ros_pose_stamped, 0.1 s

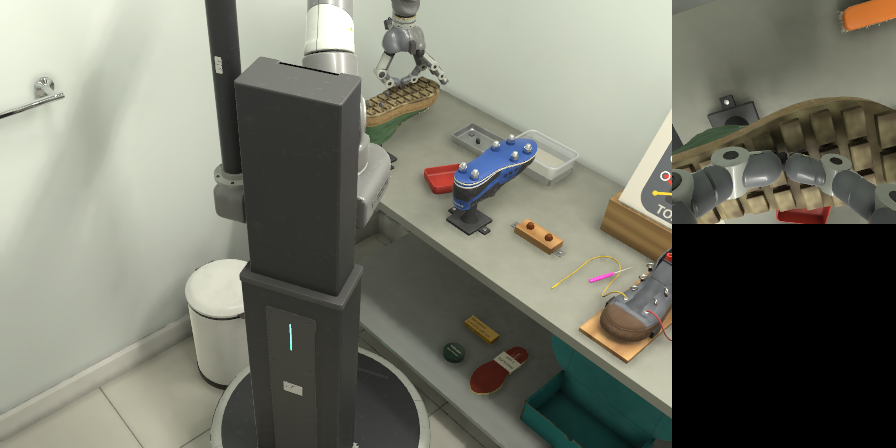R 634 30 197, 0 -1 -100, 67 -74 1, 2, tips 0 -14 157, 30 117 163, 0 11 160, -30 118 163. Base. Camera -1080 -454 1176, 72 28 -64, 37 -93 1
pose: {position: {x: 0.6341, y: 0.0297, z: 0.1970}, orientation: {x: 0.934, y: 0.358, z: 0.001, w: 0.004}}
gripper: {position: 0.0020}
thumb: {thumb_x: 0.0000, thumb_y: -0.0142, thumb_z: 0.1575}
index: {index_x: 0.0303, index_y: 0.1174, index_z: 0.1626}
middle: {middle_x: 0.0000, middle_y: 0.0111, middle_z: 0.1595}
ring: {ring_x: -0.0303, ring_y: 0.1176, ring_z: 0.1626}
base: {forward: 0.0000, left: 0.0000, turn_left: 0.000}

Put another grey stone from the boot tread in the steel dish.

pose: {position: {x: 0.6348, y: 0.0239, z: 0.2111}, orientation: {x: 0.934, y: 0.358, z: 0.000, w: 0.004}}
gripper: {position: 0.0000}
thumb: {thumb_x: 0.0000, thumb_y: -0.0103, thumb_z: 0.1554}
index: {index_x: 0.0303, index_y: 0.1125, index_z: 0.1666}
middle: {middle_x: 0.0000, middle_y: 0.0056, middle_z: 0.1566}
ring: {ring_x: -0.0303, ring_y: 0.1126, ring_z: 0.1666}
base: {forward: -0.0001, left: 0.0000, turn_left: 0.001}
